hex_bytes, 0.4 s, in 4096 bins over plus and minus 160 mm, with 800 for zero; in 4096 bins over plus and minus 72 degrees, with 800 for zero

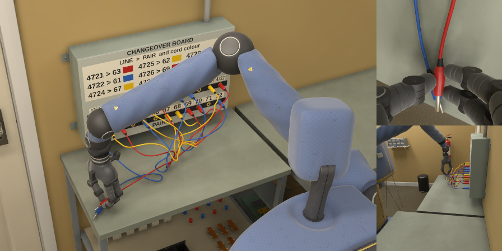R -239 1267 1274, 1 100 2, 79 1 -61, 8, tips 0 -15 176, 15 15 177, -15 15 177. Base. Camera 1312, 2 60 80, 100 -3 0

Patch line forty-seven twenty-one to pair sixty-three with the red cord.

70575C8047F980D753FFF800800800800800800800800800800800800
